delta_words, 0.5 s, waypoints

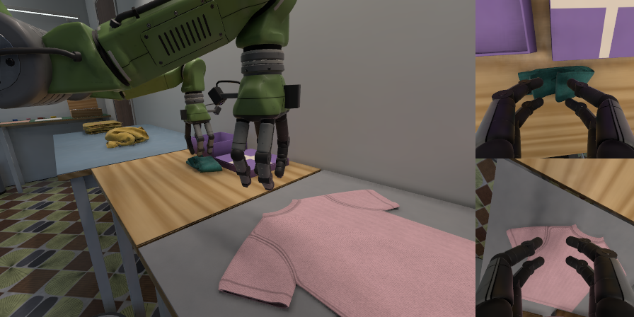R 36 129 345, 0 100 1, 44 0 90, 36, tips 18 -26 146, 18 26 147, -18 26 146, -18 -26 146. L -129 183 728, 5 100 -6, 56 -7 -83, 36, tips 18 26 147, 18 -26 147, -18 -26 146, -18 26 146. Base. Camera 241, -1 28 96, 100 4 0

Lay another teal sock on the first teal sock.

R right 0 close 1t500500500i500500500m500500500r500500500 L right 28 up 20 near 40 tipaway 7 cw 16 tipleft 4 open 3t500502500i500498500m500498500r500501500 B500500500
